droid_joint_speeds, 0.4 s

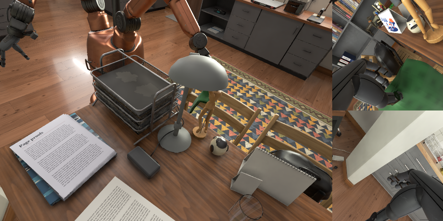R joints -30 52 -4 80 -58 35 67, 599 69 894, 0 0 -100, 100 0 0, 81, tips 13 -10 103, 18 89 104, 3 90 105, -11 90 102. L joints 83 17 -12 97 58 7 -57, 24 759 885, 0 10 -99, -1 -99 -10, 25, tips 14 -18 105, 17 -67 106, 4 -45 107, -10 -53 102. Torso joints 14. Camera 733 1039 1414, -58 -41 -70, -67 73 12

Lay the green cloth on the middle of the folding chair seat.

[0.00, 0.00, 0.00, 0.00, 0.00, 0.00, 0.00, 0.00, 0.000, 0.000, 0.000, 0.000, 0.000, 0.000, 0.000, 0.000, 0.000, 0.000, 0.000, 0.000, 0.94, 0.10, 1.16, 0.11, 0.72, -0.38, -0.95, 0.88, 0.000, 0.000, 0.000, 0.000, 0.000, 0.000, 0.000, 0.000, 0.000, 0.000, 0.000, 0.000, 0.000]
